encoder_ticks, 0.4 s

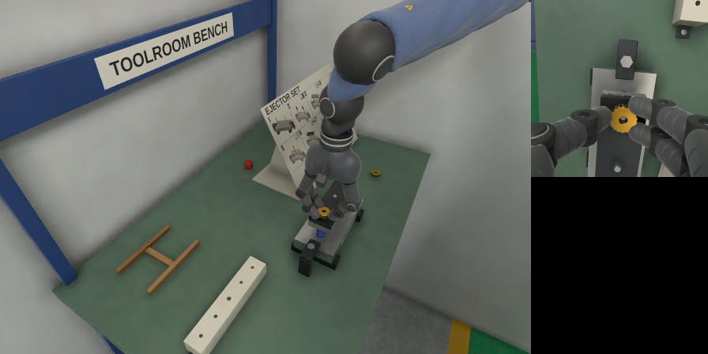R joints 121 42 -115 122 -76 18 157, 646 -208 145, -1 0 -100, 98 18 -1, 16, tips 0 -19 176, 15 18 177, -15 21 177. Torso joints 633. Base. Camera 419 265 655, 50 -59 -63, -77 -64 -1
3427,2522,742,3432,1188,2251,3833,16,0,-19,176,15,18,177,-15,21,177,633,0,0,2048

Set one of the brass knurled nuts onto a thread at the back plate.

3446,2515,715,3434,1212,2256,3972,2,0,-4,170,15,8,173,-15,4,171,632,0,0,2048
